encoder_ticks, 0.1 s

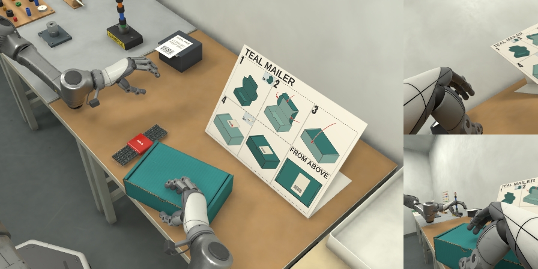R joints 28 75 -62 99 -5 47 101, 493 -236 99, -28 76 -59, 66 59 46, 57, tips 13 15 134, 25 87 135, 7 88 135, -12 83 131. L joints 35 59 -71 115 -41 -61 114, 641 198 96, 73 -14 -67, -68 -4 -73, 56, tips 13 -15 134, 25 -87 136, 7 -87 136, -11 -88 131. Torso joints 665. Base. Camera 257 -841 1047, 33 59 -74, 87 -49 0
2369,2901,1347,3179,1990,2586,3194,57,13,15,134,25,87,135,7,88,135,-12,83,131,2445,2716,1238,3359,1579,1353,3350,56,13,-15,134,25,-87,136,7,-87,136,-11,-88,131,665,0,0,2048

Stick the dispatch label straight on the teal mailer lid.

2373,2906,1348,3183,1991,2586,3200,57,13,15,134,25,87,135,7,88,135,-12,87,131,2450,2709,1244,3323,1593,1323,3340,57,13,-15,134,25,-87,136,7,-87,136,-11,-88,131,666,0,0,2048
